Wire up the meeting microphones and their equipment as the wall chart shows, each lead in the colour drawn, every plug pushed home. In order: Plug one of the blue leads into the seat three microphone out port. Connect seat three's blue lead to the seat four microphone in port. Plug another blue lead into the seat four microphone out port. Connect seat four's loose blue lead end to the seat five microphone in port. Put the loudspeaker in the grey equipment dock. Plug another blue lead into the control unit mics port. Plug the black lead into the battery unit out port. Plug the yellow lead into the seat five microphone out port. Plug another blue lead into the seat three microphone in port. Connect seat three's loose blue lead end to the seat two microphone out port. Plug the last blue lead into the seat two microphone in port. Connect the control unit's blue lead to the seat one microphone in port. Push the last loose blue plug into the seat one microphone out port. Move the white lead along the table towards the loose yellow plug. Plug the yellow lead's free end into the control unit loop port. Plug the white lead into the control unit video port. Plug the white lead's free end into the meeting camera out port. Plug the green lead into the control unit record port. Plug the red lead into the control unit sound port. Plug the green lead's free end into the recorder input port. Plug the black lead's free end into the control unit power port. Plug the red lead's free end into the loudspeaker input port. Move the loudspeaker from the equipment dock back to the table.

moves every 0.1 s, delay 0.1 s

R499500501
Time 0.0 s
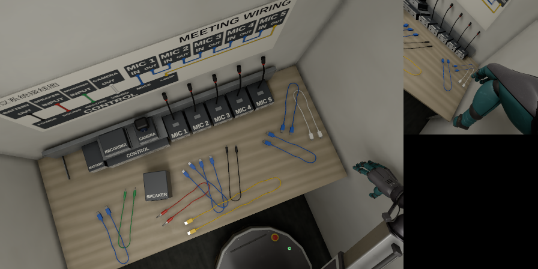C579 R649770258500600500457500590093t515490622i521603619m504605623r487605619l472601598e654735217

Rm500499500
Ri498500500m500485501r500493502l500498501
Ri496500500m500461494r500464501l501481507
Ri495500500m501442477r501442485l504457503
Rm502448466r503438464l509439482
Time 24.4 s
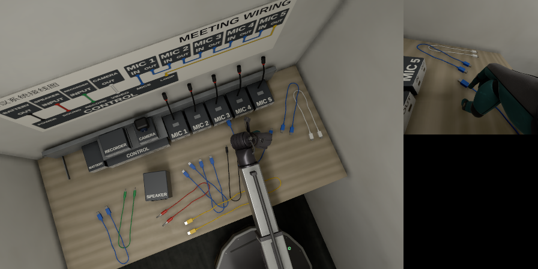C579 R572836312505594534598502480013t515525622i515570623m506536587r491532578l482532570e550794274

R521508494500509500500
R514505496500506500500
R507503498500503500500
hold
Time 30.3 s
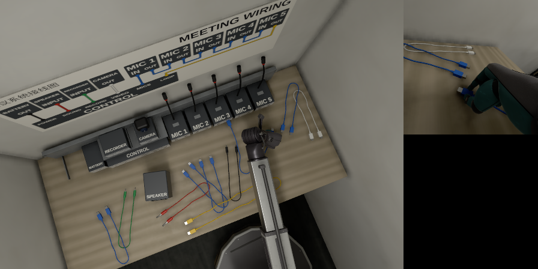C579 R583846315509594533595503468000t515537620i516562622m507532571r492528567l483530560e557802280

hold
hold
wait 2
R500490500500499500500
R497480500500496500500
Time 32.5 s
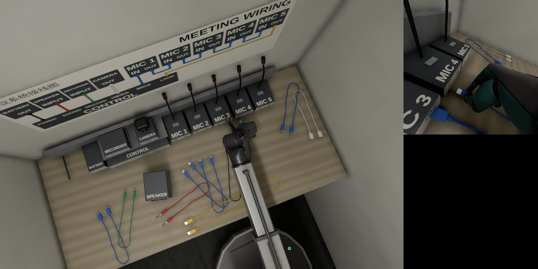C579 R548842324485595529594505533000t517538621i517556621m507532571r492528567l483529561e540798274

hold
R503498494
R505497487
R507496479
R508497476
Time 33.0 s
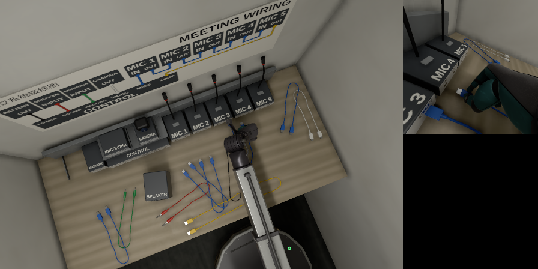C579 R550841319485595529594505532000t517538621i517556621m507532571r492528567l483529561e541797269

R508499475
R506503479
R504507487
R502510495
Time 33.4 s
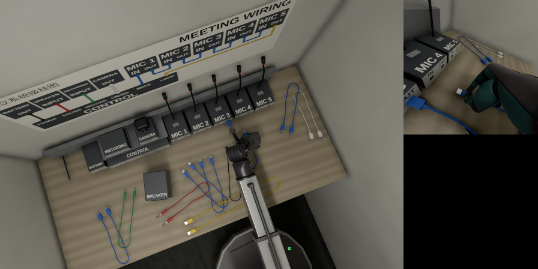C579 R552842311485594529594505533000t517538621i517556621m507532571r492528567l483529561e544798262

R501508499
hold
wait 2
R500501501
R499502501
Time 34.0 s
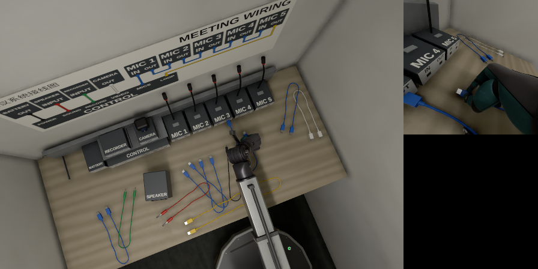C579 R553844310485595529594505532000t517538621i517556621m507532571r492528567l483529561e544800260

R499503501
R500503501
R501503500
hold
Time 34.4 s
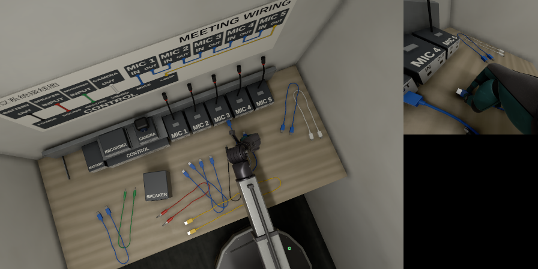C579 R553845310485595529594505532000t517538621i517556621m507532571r492528567l483529561e544801261

R500502501
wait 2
Rt502513494i502490496r500500499l500500501
R500502500t501500500i500499500r500500501l499500500
Rt500499500i500501500r499500500l501500500
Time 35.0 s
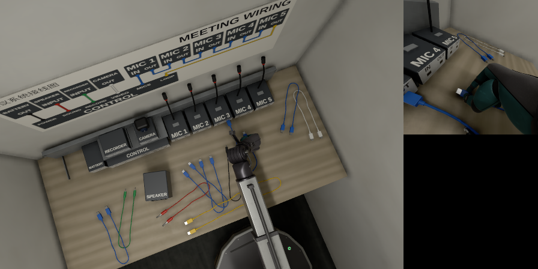C579 R553845310485595529594505532000t517538621i517556621m507532571r492528567l482529561e544801261

Rr500500499l501500500
Rt500498500i500500499r500500499
Ri500500499
Rt499493500i499504500m500500501r500500501
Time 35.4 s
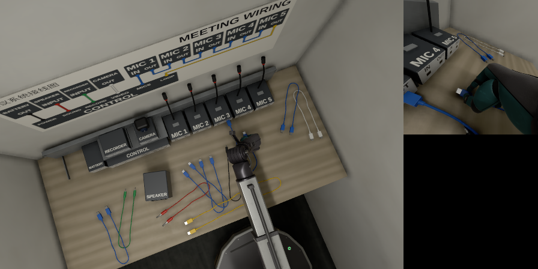C579 R553845310485595529594505532000t517537620i516559622m507532571r493528567l482529561e544801260

Rt498487501i498512501m500501503r500500503l501501503
Rt498484501i499515501m500502510r499503506l500502506
Rt497486501i499509501m500501507r499502506
Rt499497501i500502501m500500508r499502505
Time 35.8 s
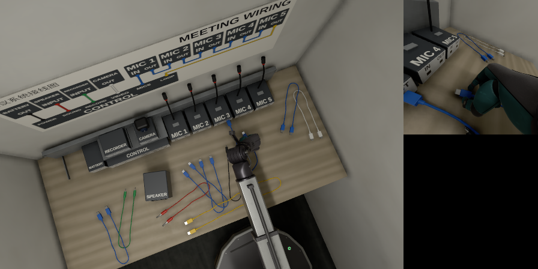C579 R553846310485595529594505532013t516524621i515570622m507533577r492529571l482530565e544801260

Rt500502501m500501506l501501502
Rt500505500i500498500r500501503l501501502
Rt500503500r500501503l501501502
R501496499m500501503l500501502
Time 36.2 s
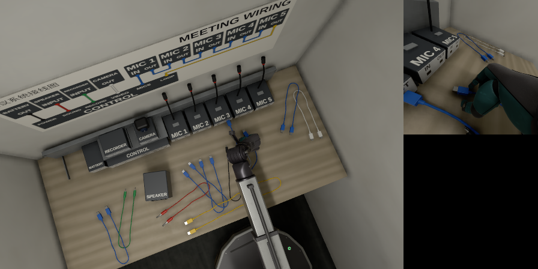C579 R553846310485595529594505532013t515524622i515570623m507534584r492531576l482531568e544801260

R502490497m499501502l500501502
R503485496m499501502l500501502
R503482495m500501501
R503485496m500501501
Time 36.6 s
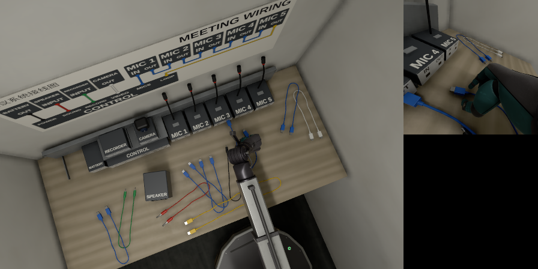C579 R553841309485595529594505532013t515525622i515570623m506535586r492531578l482532570e545796259

R501492498
hold
hold
hold
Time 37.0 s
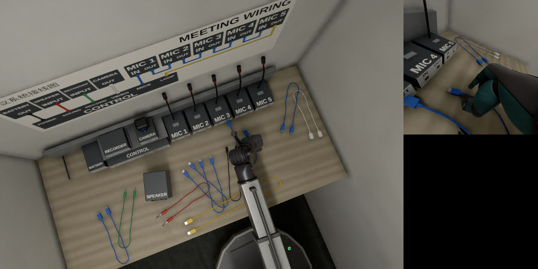C579 R554838308485595529594505532013t515525622i515570623m506536587r492531578l482532570e545795258

hold
hold
R504502503501495499500
R506503506502490499500
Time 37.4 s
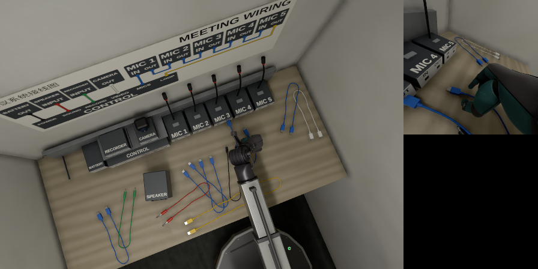C579 R554838308485595529594505533013t515525622i515570623m506536587r492531578l482532570e546795258

R507504507502488499500
R506503507502489499500
R504502504
R502500502501497500500
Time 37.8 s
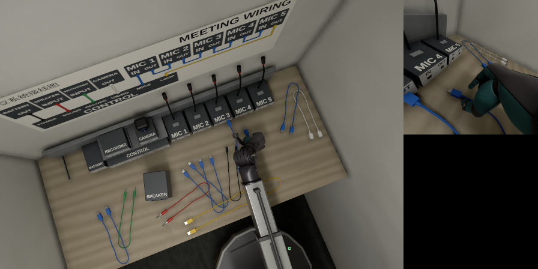C579 R556840311482594529588502548013t515525622i515570623m506536587r492531578l482532570e551797257

hold
hold
hold
R500502500
R500504500
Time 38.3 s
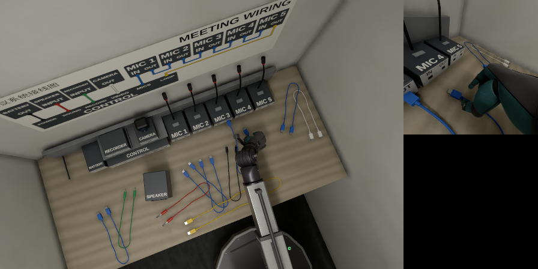C579 R556839311482594529587502549013t515525622i515570623m506536587r492531578l482532570e551797257

R500505501
R500506501
R500506501
R500506500499500500500
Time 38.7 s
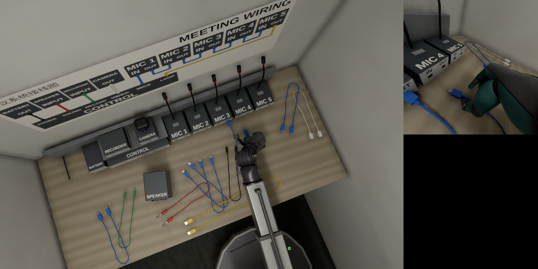C579 R556842311482594529587502549013t515525622i515570623m506536587r492531578l482532570e551799257

R500506500
R500506500
R500506501
R500506501
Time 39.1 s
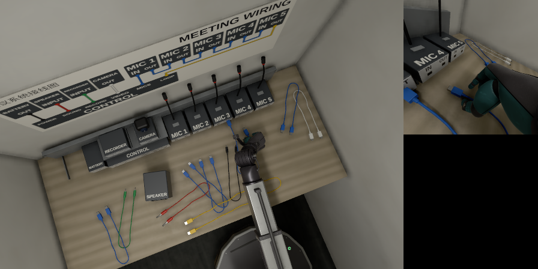C579 R556844311482594528587503549013t515525622i515570623m506536587r492531578l482532570e551801257

R500506501
R500506500
R500505500
R500503500
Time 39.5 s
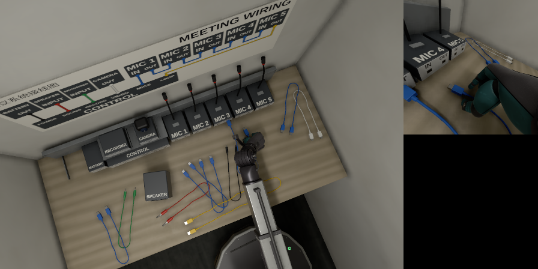C579 R556846311482594528587503549013t515525622i515570623m506536587r492531578l482532570e551803257

R500502501
R500502501
R500503501
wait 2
R500502502t500501500
